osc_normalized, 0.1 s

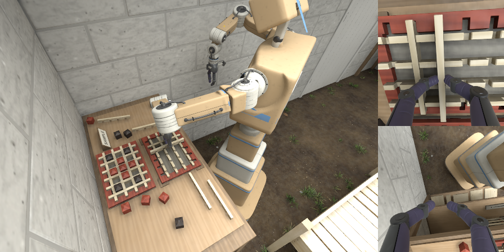R 360 -136 980, 0 0 -100, -76 65 0, 20, tips 0 -19 146, 0 18 147. L 346 373 859, 2 -2 -100, -87 49 -2, 6, tips 0 12 145, 0 -10 146. Base. Camera -111 870 1718, 37 -58 -73, -84 -55 1

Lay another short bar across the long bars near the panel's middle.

[0.000, 0.000, 0.000, 0.000, 0.000, 0.000, 0.67, 0.000, 0.000, 0.000, 0.000, 0.000, 0.000, 0.000, 0.001, -0.015, 0.000, 0.000, 0.000, 1.00, 0.000, 0.000, 0.000, 0.000, 0.000, 0.000, 0.000, 0.000, 0.000]
